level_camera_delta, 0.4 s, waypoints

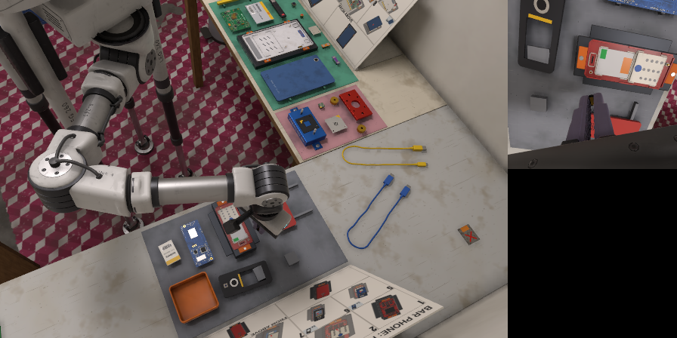R 69 850 307, 0 100 0, -75 0 66, 6. Camera 910, 6 88 48, 100 -6 0

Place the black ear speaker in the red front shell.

R460511472500544501507
